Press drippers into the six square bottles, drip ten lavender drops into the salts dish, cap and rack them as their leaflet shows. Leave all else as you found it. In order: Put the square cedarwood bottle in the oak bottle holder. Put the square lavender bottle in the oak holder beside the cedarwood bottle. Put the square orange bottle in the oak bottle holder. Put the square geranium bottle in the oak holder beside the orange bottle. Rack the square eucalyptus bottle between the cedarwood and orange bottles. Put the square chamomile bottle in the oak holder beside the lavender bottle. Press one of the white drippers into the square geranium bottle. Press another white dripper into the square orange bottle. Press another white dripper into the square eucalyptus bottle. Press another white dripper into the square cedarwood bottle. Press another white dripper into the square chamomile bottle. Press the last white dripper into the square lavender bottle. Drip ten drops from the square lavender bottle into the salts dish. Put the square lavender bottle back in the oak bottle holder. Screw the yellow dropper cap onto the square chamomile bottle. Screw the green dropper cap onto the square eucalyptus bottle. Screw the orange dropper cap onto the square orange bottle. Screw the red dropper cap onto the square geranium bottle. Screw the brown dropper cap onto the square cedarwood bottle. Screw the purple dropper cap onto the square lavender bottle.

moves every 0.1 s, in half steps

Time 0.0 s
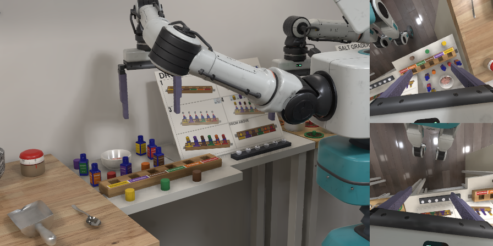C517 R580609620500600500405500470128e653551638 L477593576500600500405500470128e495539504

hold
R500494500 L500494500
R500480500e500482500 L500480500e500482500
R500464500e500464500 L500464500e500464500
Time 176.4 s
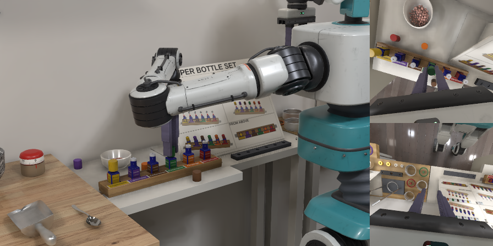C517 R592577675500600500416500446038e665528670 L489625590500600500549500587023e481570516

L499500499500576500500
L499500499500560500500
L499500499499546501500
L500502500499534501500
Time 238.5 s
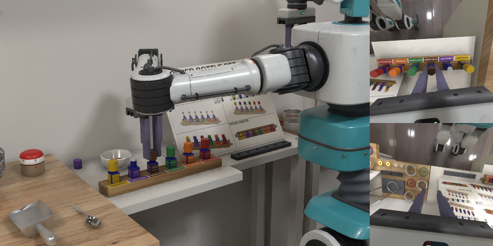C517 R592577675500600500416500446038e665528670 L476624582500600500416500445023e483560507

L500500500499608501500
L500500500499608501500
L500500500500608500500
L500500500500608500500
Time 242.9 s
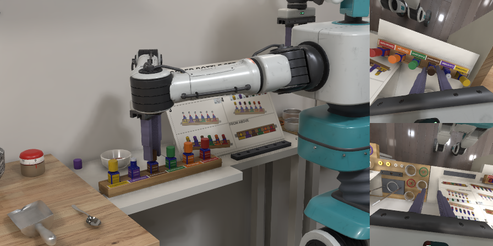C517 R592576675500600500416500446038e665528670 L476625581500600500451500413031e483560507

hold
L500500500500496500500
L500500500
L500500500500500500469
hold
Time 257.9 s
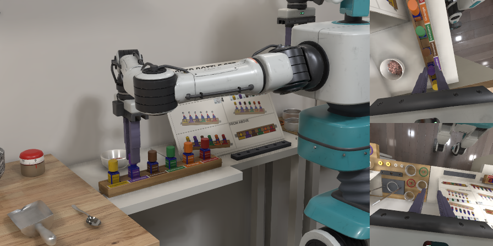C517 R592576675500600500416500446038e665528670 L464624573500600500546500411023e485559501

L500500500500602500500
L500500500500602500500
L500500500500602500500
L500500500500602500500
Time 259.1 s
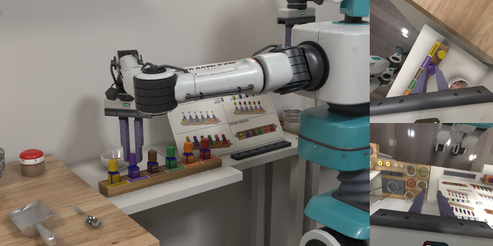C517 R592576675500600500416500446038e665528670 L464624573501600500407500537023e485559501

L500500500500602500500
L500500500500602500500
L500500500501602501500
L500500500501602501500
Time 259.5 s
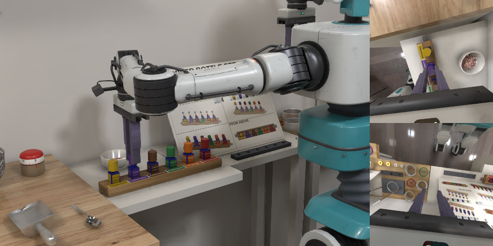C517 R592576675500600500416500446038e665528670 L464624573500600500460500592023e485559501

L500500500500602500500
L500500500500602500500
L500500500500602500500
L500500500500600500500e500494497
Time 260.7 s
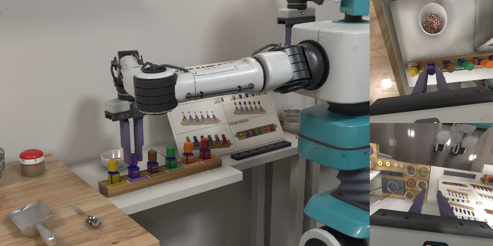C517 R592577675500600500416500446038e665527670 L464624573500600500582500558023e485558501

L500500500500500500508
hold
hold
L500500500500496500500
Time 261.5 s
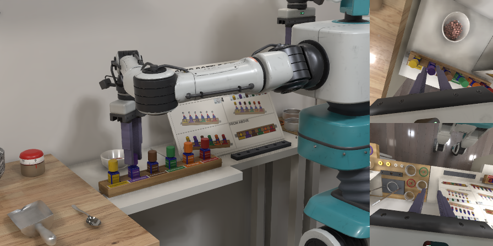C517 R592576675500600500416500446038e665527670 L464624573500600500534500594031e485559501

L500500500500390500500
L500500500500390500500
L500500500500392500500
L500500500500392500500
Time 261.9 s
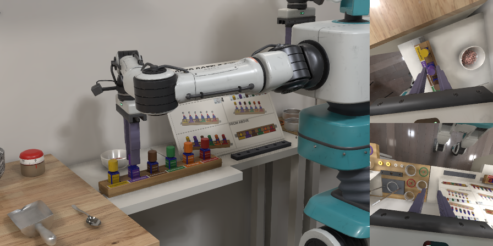C517 R592576675500600500416500446038e665527670 L464624573500600500453500588031e485559501

L500500500500392500500
L500500500500392500500
L500500500500392500500
Re499500499 L500500500500392500500e499494501
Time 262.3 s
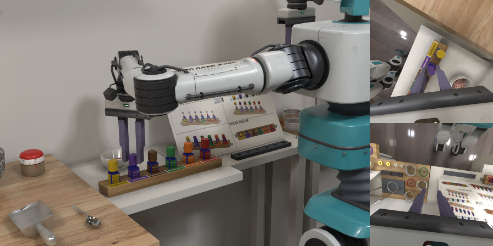C517 R592576675500600500416500446038e665527670 L464624573500600500403500526031e485559501

L500500500500392500500
L500498500500390500500
L501502499500390497500
L500502500501392499500
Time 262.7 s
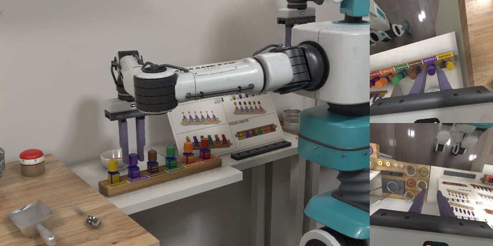C517 R592576675500600500416500446038e665527670 L464624573500600500416500446031e485558501

L500500500500392500500
L500498500500394500500
L500500500500428500500
hold
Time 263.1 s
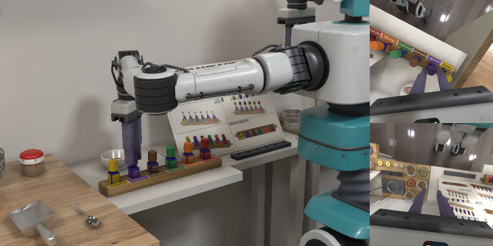C517 R592576675500600500416500446038e665527670 L464624573500600500464500407031e485558501

L500500500500496500500
hold
L500500500500500500469
hold
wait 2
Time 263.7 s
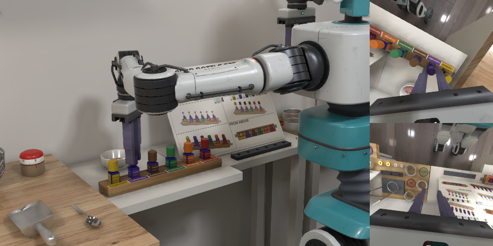C517 R592576675500600500416500446038e665527670 L464624573500600500464500407023e485558501

hold
hold
L500500500500504500500
L500500500500538500500
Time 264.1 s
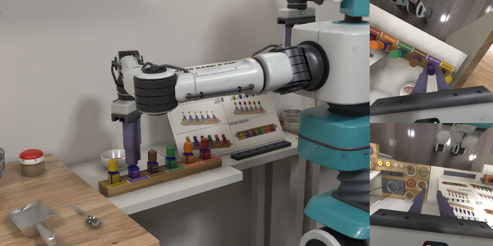C517 R592576675500600500416500446038e665527670 L464624573500600500460500408023e485558501

L500500500500580500500
L500500500500602500500
L500500500500608500500
L501500501500608500500
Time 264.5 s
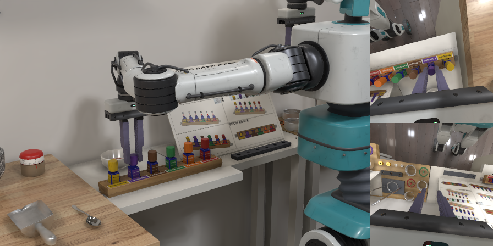C517 R592576675500600500416500446038e665527670 L464624573500600500407500462023e485559501

L501500501500608500500
L501500501500610500500
L500500500500610500500
L500500500500608500500
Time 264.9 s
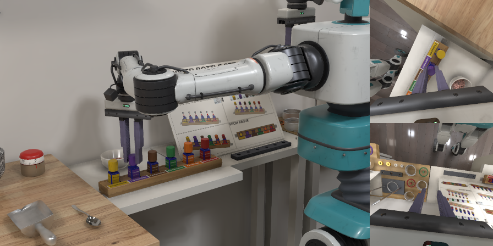C517 R592576675500600500416500446038e665527670 L464624573500600500410500543023e485559501

L500500500500608500500
L500500500500608500500e499494501
L500500500500608500500
L500500500500608500500
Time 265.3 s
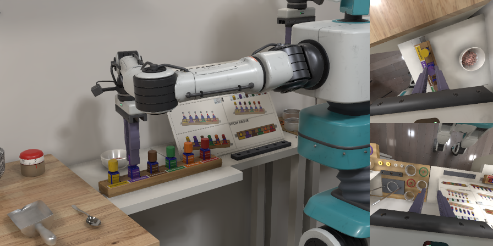C517 R592576675500600500416500446038e665527670 L464625573500600500460500592023e485558501

L500500500500608500500
L500500500500608500500
L501500499500610500500
L501500499500610500500
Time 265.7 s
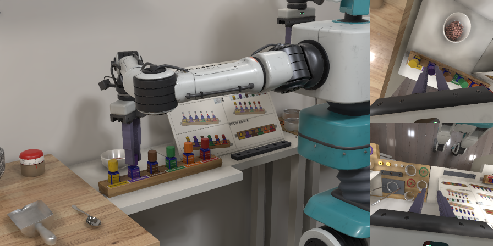C517 R592577675500600500416500446038e665527670 L464625573500600500541500591023e485559501

L500500500500606500500
L500500500500570500500
L500500500500528500500
hold
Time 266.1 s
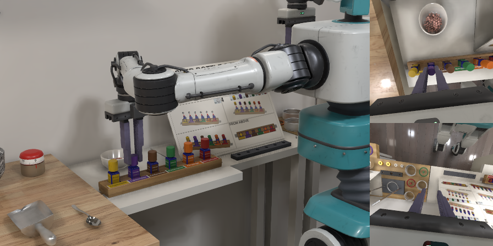C517 R592576675500600500416500446038e665527670 L464625573500600500582500558023e485559501

hold
L500500500500498500510
L500500500500500500508
L500500500500500500500
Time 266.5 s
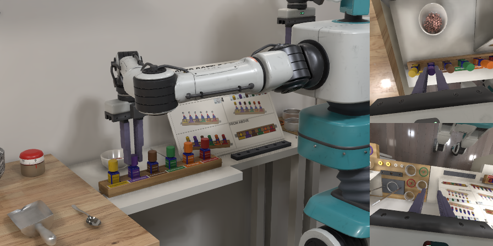C517 R592576675500600500416500446038e665527670 L464625573500600500582500558023e485559501

hold
hold
hold
L500500500500498500500
L500500500500464500500
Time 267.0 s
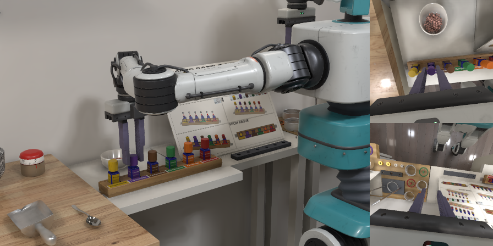C517 R592576675500600500416500446038e665527670 L464625573500600500581500559031e485559501

L500500500500424500500
L500500500500402500500
L500500500500398500500
L500500500500398500500
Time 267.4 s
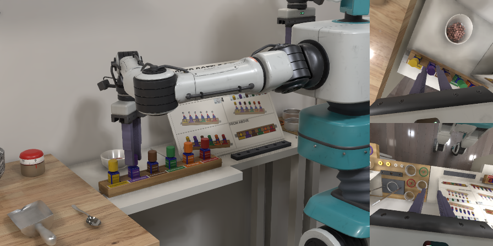C517 R592576675500600500416500446038e665527670 L464625573500600500527500596031e485559501

L500500500500398500500
L500500500500398500500
L500500500500396500500
L501500499499396499500
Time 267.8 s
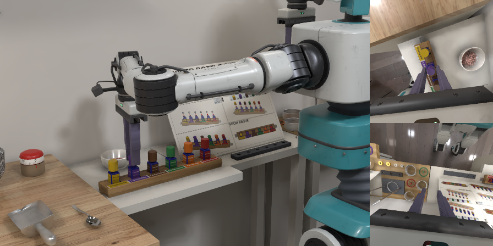C517 R592576675500600500416500446038e665527670 L464625573500600500451499587031e485559501

L501500499499398499500
L500500500500398500500
L499500501500398500500
L500500500500398500500
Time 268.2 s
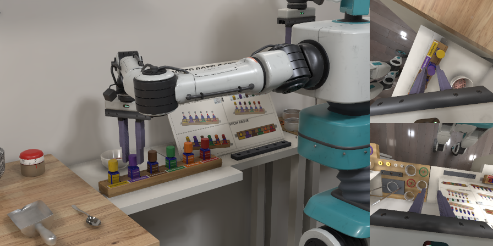C517 R592576675500600500416500446038e665527670 L464625573500600500404500527031e485559501

L500500500500398500500
L500500500500398500500
L500500500500396500500
L501500501500396500500
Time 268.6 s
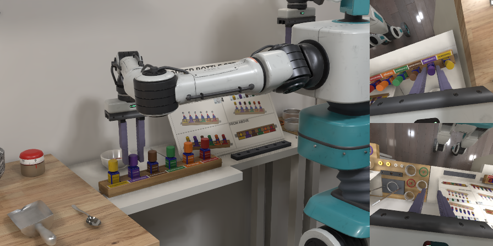C517 R592576675500600500416500446038e665527670 L464625573500600500408500460031e485560501

L501500501500398500500
L500500500500398500500e499494499
L500500500501400499500
L500500500501432499500
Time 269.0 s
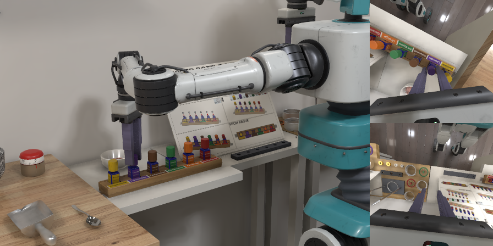C517 R592576675500600500416500446038e665527670 L464625573500600500472500404031e485559501

hold
L500500500500496500500
hold
L500500500500500500469
hold
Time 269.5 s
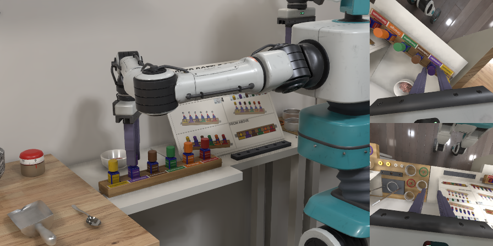C517 R592576675500600500416500446038e665527670 L464625573500600500483500401031e485559501

hold
hold
hold
hold
L500500500500504500500
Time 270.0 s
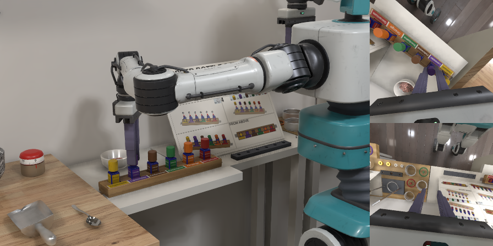C517 R592576675500600500416500446038e665527670 L464625573500600500483500401023e485559501

L500500500500534500500
L500500500500572500500
L500500500500594500500
L500500500500598500500
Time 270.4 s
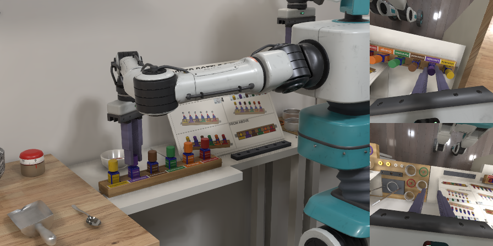C517 R592576675500600500416500446038e665527670 L464625573500600500434501425023e485559501

L500500500500598500500
L500500500500598500500
L500500500500598500500
L500500500501598501500
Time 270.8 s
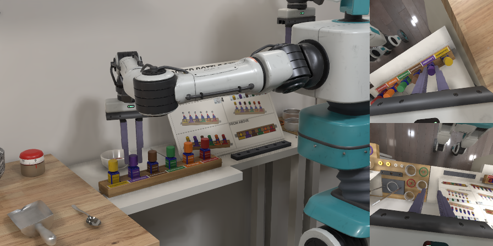C517 R592576675500600500416500446038e665527670 L464625573501600500400501490023e485559501

L500500500501598501500
L500500500500598500500
L499500501500598500500
L501500501500598500500
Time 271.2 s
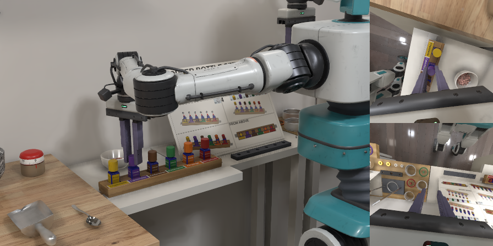C517 R592576675500600500416500446038e665527670 L464625573501600500420501561023e485559501

L501500501501598501500
L501500501501598501500
L500500500500598500500
L500500500500600500500
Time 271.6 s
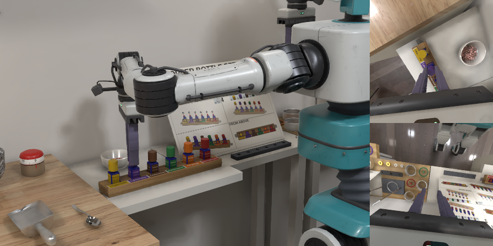C517 R592576675500600500416500446038e665527670 L464625573500600500483500599023e485560501

L500500500501598499500
L501500501501596499500e497492500
L501500501500586500500
L501500501500570500500
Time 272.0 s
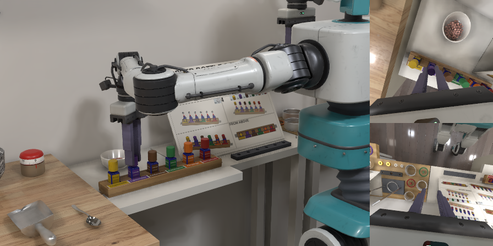C517 R592577675500600500416500446038e665527670 L464625573500600500548500587023e485559501

L501500501500552500500
L500500500500540500500
L500500500500526500500
hold
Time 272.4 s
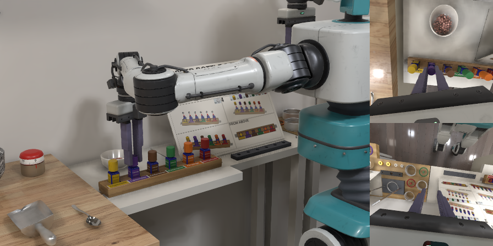C517 R592576675500600500416500446038e665527670 L464625573500600500567500574023e485559501

hold
L500500500500504500521
hold
hold
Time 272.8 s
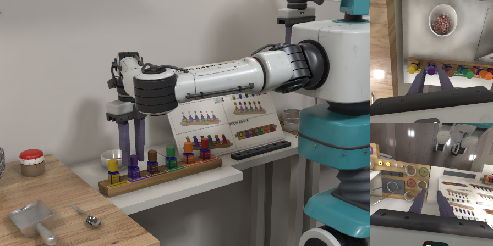C517 R592576675500600500416500446038e665527670 L464625573500600500568500573044e485559501

hold
hold
L500486500
L500466500
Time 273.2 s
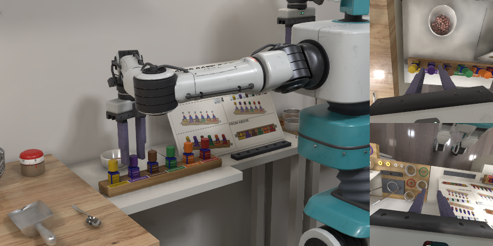C517 R592576675500600500416500446038e665527670 L464623573500600500569500573044e485559501

L501444496
L506428489
L517428474
L528442460
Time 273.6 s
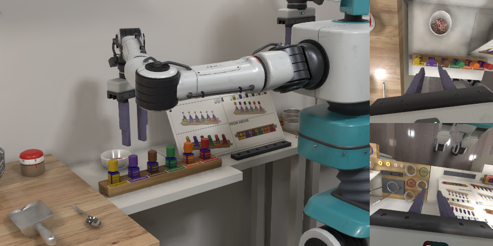C517 R592577675500600500416500446038e665527670 L467608569499600500569500573044e486556499

L528460460
L519476471
L510490484
hold
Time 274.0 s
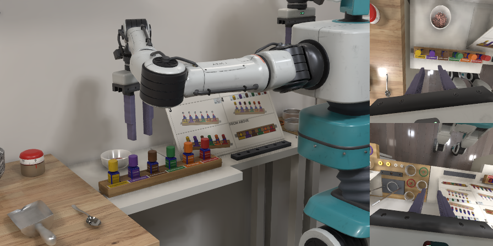C517 R592576675500600500416500446038e665527670 L470604564499600500569500573044e489553493

hold
hold
hold
hold
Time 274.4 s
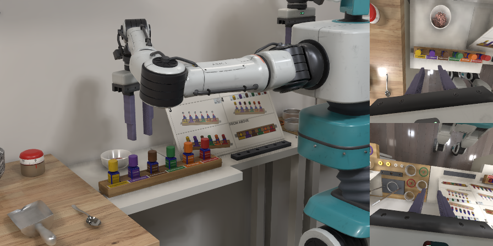C517 R592576675500600500416500446038e665527670 L470604564500600500569500573044e489553493

hold
hold
hold
hold
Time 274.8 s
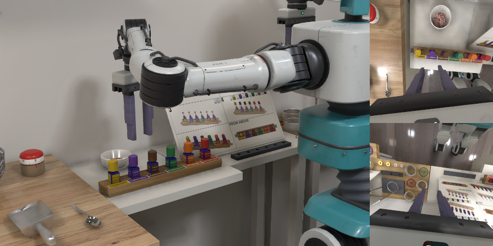C517 R592576675500600500416500446038e665527670 L470604564500600500569500573044e489553493

done
